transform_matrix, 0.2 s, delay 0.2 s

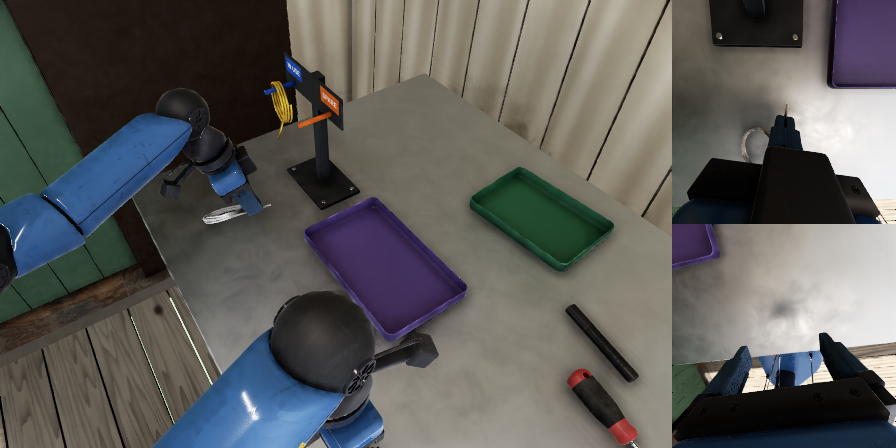R 520 77 981, 4 9 -100, 36 -93 -7, 94. L 462 527 906, 31 7 -95, 17 -99 -1, 2. Base. Camera 491 -125 1521, 13 68 -73, 98 -21 -3
right matrix: 0.932 0.361 0.039 0.520 0.357 -0.930 0.088 0.077 0.068 -0.068 -0.995 0.981; gripper: 0.094
left matrix: 0.935 0.170 0.311 0.462 0.157 -0.985 0.066 0.527 0.318 -0.013 -0.948 0.906; gripper: 0.002
base: 0.000 0.000 0.000

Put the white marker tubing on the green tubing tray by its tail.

right matrix: 0.932 0.361 0.040 0.520 0.357 -0.930 0.088 0.077 0.069 -0.068 -0.995 0.981
left matrix: 0.937 0.104 0.334 0.480 0.059 -0.988 0.142 0.489 0.345 -0.113 -0.932 0.988; gripper: 0.003
